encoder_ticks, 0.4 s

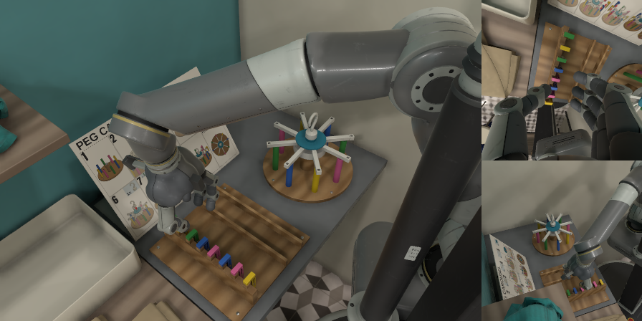R joints -96 22 -1 91 -34 86 86, 53 535 211, 16 -7 -98, 96 -21 17, 39, tips 0 -32 176, 30 30 178, 0 30 178, -30 30 178. Torso joints 679. Base. Camera -388 292 847, 68 20 -71, 24 -97 -4
958,2296,2039,3087,1664,3024,3025,39,0,-32,176,30,30,178,0,30,178,-30,30,178,679,0,0,2048

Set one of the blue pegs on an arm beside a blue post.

978,2341,2053,3156,1752,2852,3236,38,0,-32,176,30,30,178,0,30,178,-30,30,178,679,0,0,2048
